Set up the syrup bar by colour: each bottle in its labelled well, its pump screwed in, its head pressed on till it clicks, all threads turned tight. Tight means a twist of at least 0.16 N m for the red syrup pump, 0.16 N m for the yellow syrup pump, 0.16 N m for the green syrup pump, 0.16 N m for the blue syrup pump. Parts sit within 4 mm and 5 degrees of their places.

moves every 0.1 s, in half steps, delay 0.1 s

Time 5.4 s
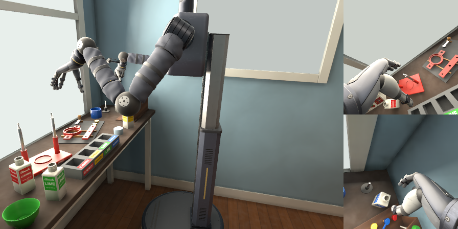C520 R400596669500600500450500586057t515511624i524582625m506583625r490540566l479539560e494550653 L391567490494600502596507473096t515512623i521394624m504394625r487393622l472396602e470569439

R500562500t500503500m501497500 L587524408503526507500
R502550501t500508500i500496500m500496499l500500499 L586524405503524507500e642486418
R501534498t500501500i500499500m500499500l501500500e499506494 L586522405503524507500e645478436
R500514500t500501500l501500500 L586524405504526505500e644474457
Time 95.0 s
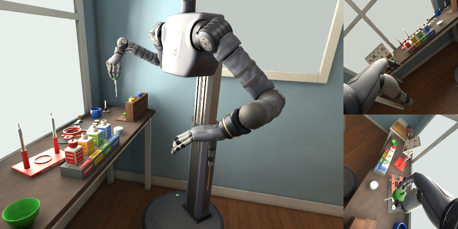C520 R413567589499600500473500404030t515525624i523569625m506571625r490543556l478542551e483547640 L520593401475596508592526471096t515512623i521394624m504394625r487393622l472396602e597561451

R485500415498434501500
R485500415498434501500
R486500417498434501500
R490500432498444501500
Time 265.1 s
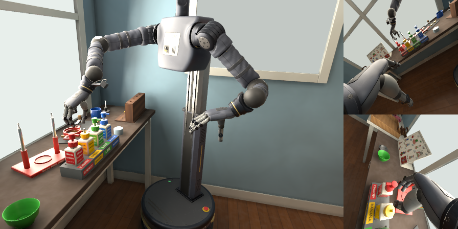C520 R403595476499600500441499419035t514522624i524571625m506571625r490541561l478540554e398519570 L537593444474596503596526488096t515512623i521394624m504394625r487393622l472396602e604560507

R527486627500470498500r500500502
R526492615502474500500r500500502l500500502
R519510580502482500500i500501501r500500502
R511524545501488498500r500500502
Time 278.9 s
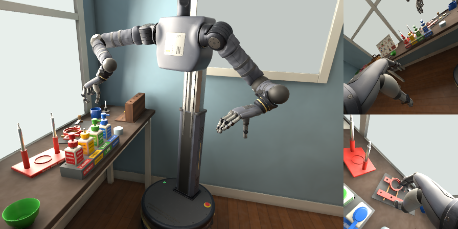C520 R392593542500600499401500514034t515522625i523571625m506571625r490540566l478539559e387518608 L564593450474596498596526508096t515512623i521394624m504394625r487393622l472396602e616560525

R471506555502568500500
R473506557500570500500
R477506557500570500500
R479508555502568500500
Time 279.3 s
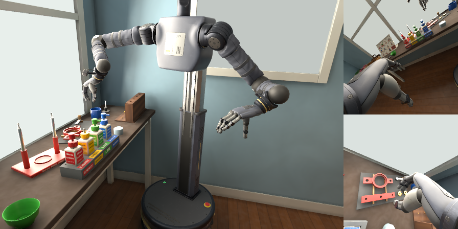C520 R386594554500600499421501562034t515522625i523571625m506571625r490540566l478539559e387519611 L564593450474596498596526508096t515512623i521394624m504394625r487393622l472396602e616560525

R481508552502568500500e502496512
R485508554500568500500e502490516
R487508554500568500500
R491510554500570500500
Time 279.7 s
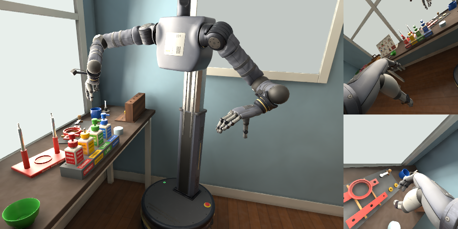C520 R383596566500600500462500592034t515522625i523571625m506571625r490540566l478539559e388518615 L564593450474596498596526508096t515512623i521394624m504394625r487393622l472396602e616560525

R493512556500570500500
R495512554500564500500
R497506536502540500500
hold
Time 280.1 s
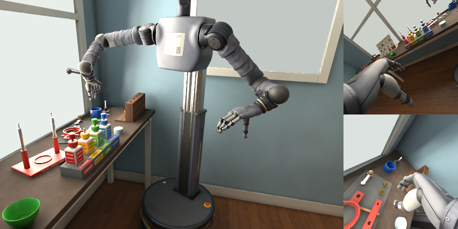C520 R381598577500600500510500600034t515522625i523571625m506571625r490540566l478539559e390517621 L564593450474596498596526508096t515512623i521394624m504394625r487393622l472396602e616560525

R500500500500500500500
hold
R502502504500504500500
R501506528500528500500
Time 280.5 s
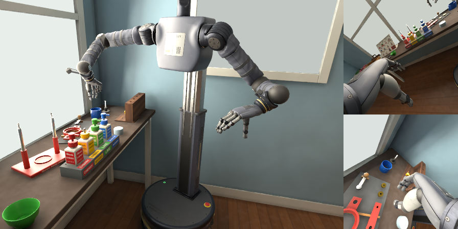C520 R381598578500600500512500599034t515522625i523571625m506571625r490540566l478539559e390516621 L564593450474596498596526508096t515512623i521394624m504394625r487393622l472396602e616560525

R501512554500554500500
R504516566500568500500
R508516566500570500500
R510514564500568500500
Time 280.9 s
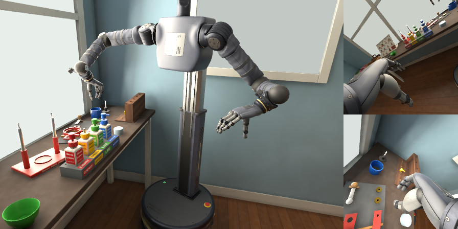C520 R382601589500600500550500586034t515522625i523571625m506571625r490540566l478539559e393513630 L564593450474596498596526508096t515512623i521394624m504394625r487393622l472396602e616560525

R514516564500568500500
R516518562500570500500
R518518562498570500500
R522516561498568500500
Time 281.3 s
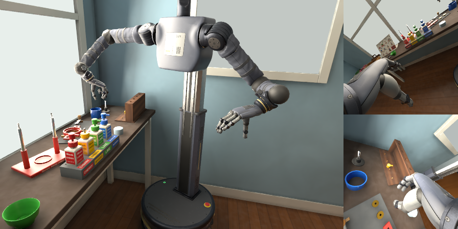C520 R385605602500600501587500550034t515522625i523571625m506571625r490540566l478539559e398508639 L564593450474596498596526508096t515512623i521394624m504394625r487393622l472396602e616560525

R525518559500568500500
R527518559500568498500
R531518557498568500500
R533520555498568500500
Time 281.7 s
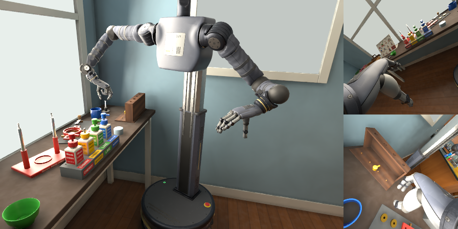C520 R390609615500600500600500500034t515522625i523571625m506571625r490540566l478539559e403500646 L564593450474596498596526508096t515512623i521394624m504394625r487393622l472396602e616560525

R537520555500568500500e525478527
R539520555500568500500
R541520553498568500500
R543522557498570500500
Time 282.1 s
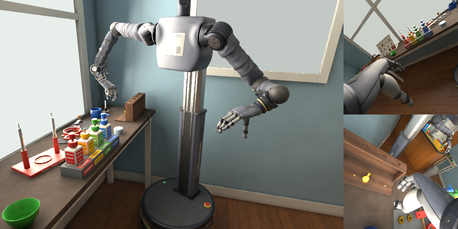C520 R399613627500600500587500451034t515522625i523571625m506571625r490540566l478539559e408495651 L564593450474596498596526508096t515512623i521394624m504394625r487393622l472396602e616560525

R545524557500570500500
R547528557500568500500
R545530555498566500500e506516508
R535528543498558500500e496518498
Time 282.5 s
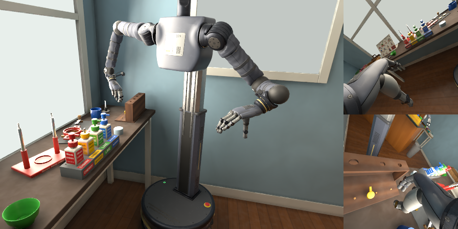C520 R409619640500600500551500414034t515522625i523571625m506571625r490540566l478539559e411496654 L564593450474596498596526508096t515512623i521394624m504394625r487393622l472396602e616560525

R523522531500548500500e480522483
R519520522500544500500e463530465
R517528522502542500500e457548455
R517536524502538500500
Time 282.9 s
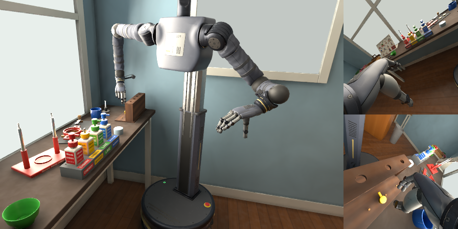C520 R414624647500600500517500401034t515522625i523571625m506571625r490540566l478539559e404503647 L564593450474596498596526508096t515512623i521394624m504394625r487393622l472396602e616560525

R512542520500526502500
R508544514500512502500
R504534504e496544484
Re500516496
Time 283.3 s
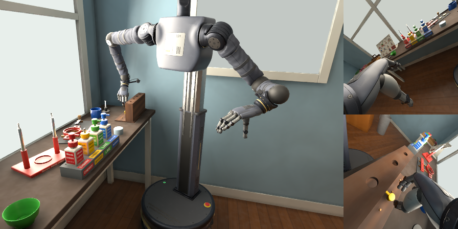C520 R417633650500600500502500400034t515522625i523571625m506571625r490540566l478539559e400517640 L564593450474596498596526508096t515512623i521394624m504394625r487393622l472396602e616560525

hold
hold
R500516498e502516498
R500532498500502500500e506532498
